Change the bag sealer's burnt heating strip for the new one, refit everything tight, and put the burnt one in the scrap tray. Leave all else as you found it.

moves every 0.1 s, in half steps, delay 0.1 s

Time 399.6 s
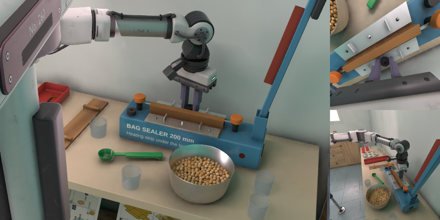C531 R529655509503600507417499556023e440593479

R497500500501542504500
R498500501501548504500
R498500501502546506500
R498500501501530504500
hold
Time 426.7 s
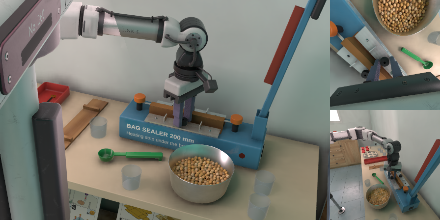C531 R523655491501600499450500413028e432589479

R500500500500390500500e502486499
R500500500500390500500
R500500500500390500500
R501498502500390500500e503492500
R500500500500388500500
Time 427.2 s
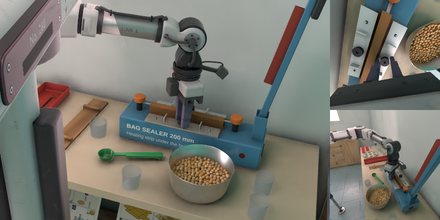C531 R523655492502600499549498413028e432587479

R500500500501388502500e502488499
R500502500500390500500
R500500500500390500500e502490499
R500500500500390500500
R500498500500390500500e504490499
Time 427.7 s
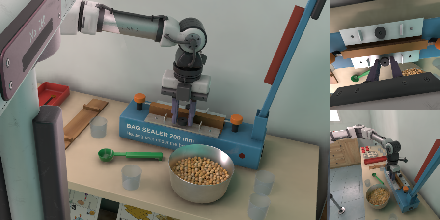C531 R523655492501600500600499499028e433584479

R500498500500390500500
R500500500500390500500e502488499
R500502500500392500500
R498500501500408500500
R500500500500428500483e502492499
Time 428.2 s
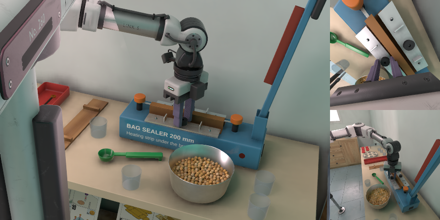C531 R523655492501600500560499580028e433582479

R500500500500454500500
hold
R500500500500520500500
R500500500500554500500
R500500500500582500500e498508501
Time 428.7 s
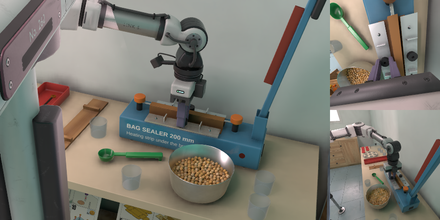C531 R523655492501600500540500592022e433582479

R500500500500602500500
R500500500500610500500e498508501
R500500500500610500500
R499500498500610500500e498508501
R499500498500610500500
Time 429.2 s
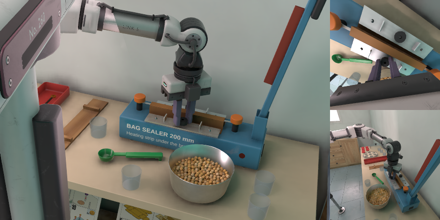C531 R523655492501600500598499520022e433585479

R499500498499610498500e498508501
R499500498497610500500
R499500498498610501500e500504500
R499500498500610500500
R499500498500612500500e500502500
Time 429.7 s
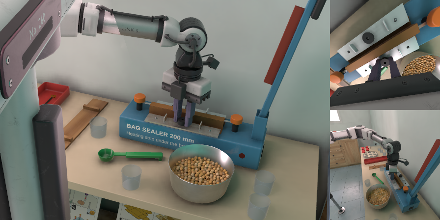C531 R523655492502600500567499425022e433587479

R499500498498612501500
R499500498498610501500e500504500
R499500498500610500500
R499500498500610500500e500502500
R499500498498610501500
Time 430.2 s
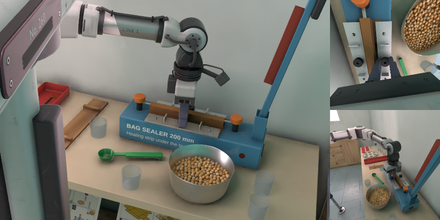C531 R523655492501600499469500405022e433588479

R499500498498610501500e500506500
R499500498498610501500
R499500498498610501500e500504500
R499500498498610501500
R499500498498612501500e500502500
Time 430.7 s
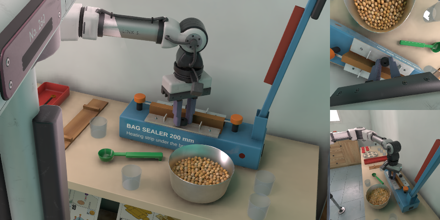C531 R523655492501600500402501479022e433590479

R500500500498612501500
R500500500498610501500e502498499
R500500500498606501500
R500500500498592501500e503502500
R500500500500574500510
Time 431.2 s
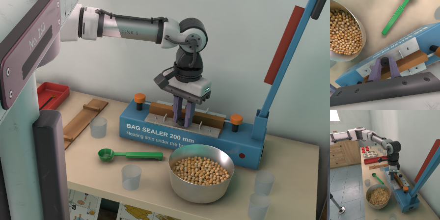C531 R523655492501600500431501572022e432590479

R500500500500548500506
R500500500500524500500
hold
hold
hold
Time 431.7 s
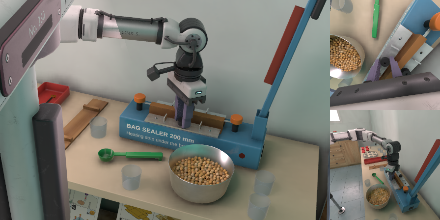C531 R523655492501600500456501590028e432591479

hold
hold
R500500500500472500500
R500500500500440500500
R500500500500416500500
R500500500500400500500
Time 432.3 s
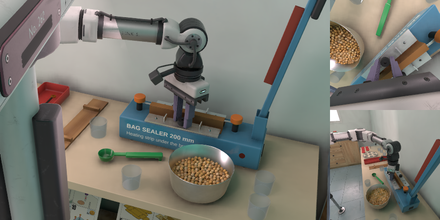C531 R523655492501600500431501572028e432591479

R500500500500392500500
R500500500500388500500
R500500500500388503500
R500500500498390501500
R500500500500390500500
